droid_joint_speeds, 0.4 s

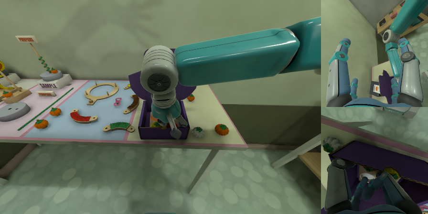R joints 64 15 -82 88 50 -87 30, 414 -26 811, 24 -13 -96, 52 86 1, 47, tips 0 -46 122, -17 0 79, 0 14 124, -32 0 123. L joints 69 43 -30 134 -105 61 -60, 342 -7 1260, 26 -89 -38, -96 -28 1, 126, tips 0 73 123, 73 0 123, 0 -73 123, -73 0 123. Torso joints 493. Base. Head 0 40. Camera 161 0 1096, 76 0 -64, 0 -100 0

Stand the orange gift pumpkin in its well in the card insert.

[0.00, 0.00, 0.00, 0.00, 0.00, 0.00, 0.00, 0.73, 0.000, 0.027, 0.003, 0.000, 0.000, 0.000, 0.000, -0.011, -0.003, 0.000, 0.000, 0.000, 0.00, 0.00, 0.00, 0.00, 0.00, 0.00, 0.00, 0.00, 0.000, 0.000, 0.000, 0.000, 0.000, 0.000, 0.000, 0.000, 0.000, 0.000, 0.000, 0.000, 0.000, 0.000, 0.000, 0.000, 0.00, 0.00]
